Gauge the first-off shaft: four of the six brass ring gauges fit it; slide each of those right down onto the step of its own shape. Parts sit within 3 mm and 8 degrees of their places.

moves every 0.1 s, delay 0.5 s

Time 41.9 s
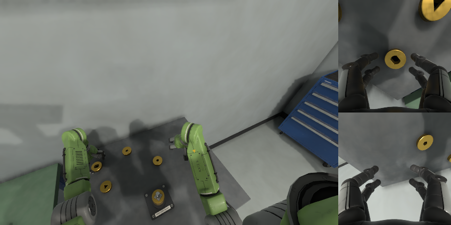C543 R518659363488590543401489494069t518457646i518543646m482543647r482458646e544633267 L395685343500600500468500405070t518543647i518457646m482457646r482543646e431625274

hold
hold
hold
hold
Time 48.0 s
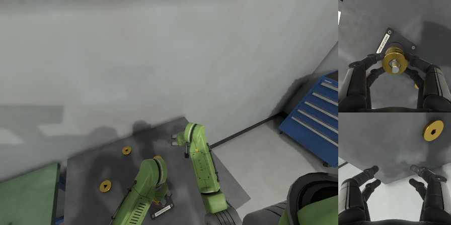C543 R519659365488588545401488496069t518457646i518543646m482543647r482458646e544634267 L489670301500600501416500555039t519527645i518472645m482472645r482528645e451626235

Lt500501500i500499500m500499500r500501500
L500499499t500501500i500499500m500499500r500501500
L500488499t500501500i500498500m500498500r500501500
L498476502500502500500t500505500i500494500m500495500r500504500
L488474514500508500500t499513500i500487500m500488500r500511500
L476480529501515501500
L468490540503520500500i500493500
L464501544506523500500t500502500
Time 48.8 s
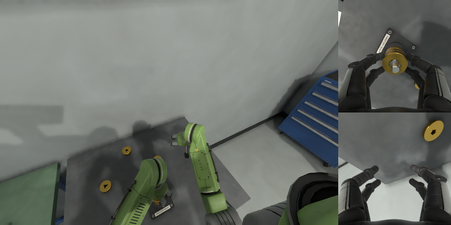C543 R519659365488588545401488496069t518457646i518543646m482543647r482458646e544634268 L488668300500600501416500555045t520530646i518469646m482469646r482532646e451625235

L462510545510524501500t500500501
L462514545515524502500i500499501
L463516544519524504500e495514501
Re500496498 L463516544520523506500
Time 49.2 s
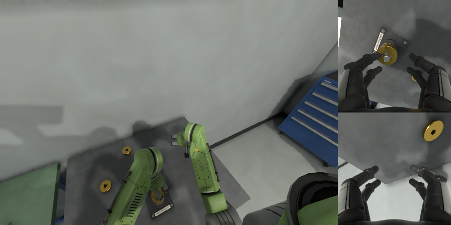C543 R519659365488588545401488496069t518457646i518543646m482543647r482458646e544634268 L479660312501600502429499570069t519543646i518458646m482458646r482541646e453619242

L463516544517523508500
L463516545512523510500
L464517547502522510500
L465517548492522510500
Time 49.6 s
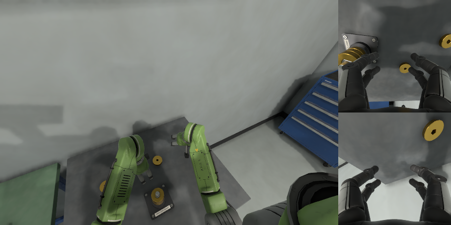C543 R519659365488588545401488496069t518457646i518543646m482543647r482458646e544634267 L465664329502599517455486588070t519543647i518457646m482457646r482542646e452623245

L469516543487520507500
L472514537485518504500
L479514527485515502500
L489515515486510501500
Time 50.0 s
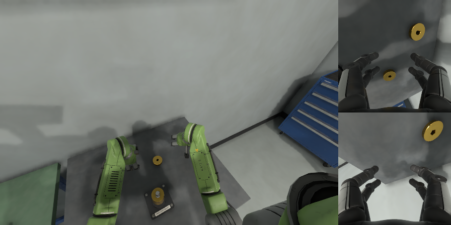C543 R519660365488588545401488496069t518457646i518543646m482543647r482458646e544633268 L447673353500595533494467594070t519543647i518457647m482457646r482542646e450625256

L496512505490505500500
L500505500495502500500
hold
hold
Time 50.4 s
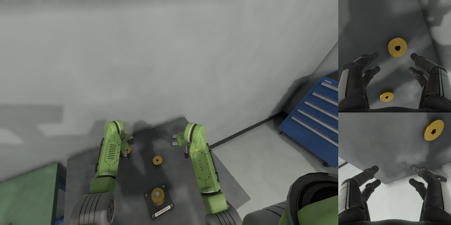C543 R519660364488588545401488496069t518457646i518543646m482543647r482458646e545633266 L435681367500599510523490597070t519543647i518457647m482457646r482542646e445614284

hold
L498506500t500495500i500505500m500506501r500494501
L496513500501500500500t500489500i500511500m500512501r500488501
L497514499t500488500i500512500m500512500r500488500
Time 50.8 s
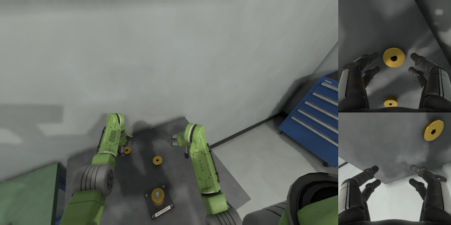C543 R519660364488588545401488496069t518457646i518543646m482543647r482458646e544633266 L434684369500600500527500596070t519543647i518457647m482457646r482542646e443609293

L499510499t500488500i500512500m500512500r500488500
L500506499t500495500i500505500m500506500r500494500
L500503498t500495500m500500499r500499500
Lt500488496i500519494m500520494r500482494
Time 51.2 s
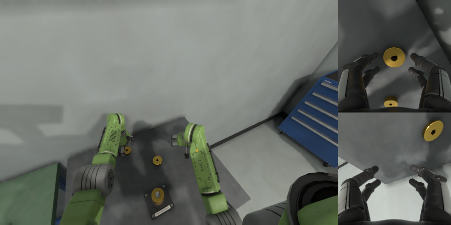C543 R519660364488588545401488496069t518457646i518543646m482543647r482458646e544633267 L433686369500600500527500596065t519540647i518459647m482460647r482540647e443610293

Lt500475490i500536485m500537485r500464485
Lt500466484i500547476m500548476r500453475
Lt499468485i500545477r500454476
L501498498m500546477r500455477
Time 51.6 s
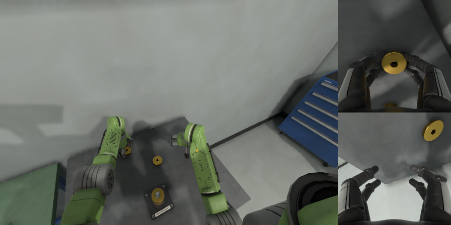C543 R519660364488588545401488496069t518457646i518543646m482543647r482458646e544633267 L433690369500600501527499596044t519529647i518469647m482468647r482530647e443611294

L503489495500496500500t498470486i500544478m500545478r500456477
L507478490500491500500t498470487m500544479r500456478
L516473481500480500500
L523474471500470500500
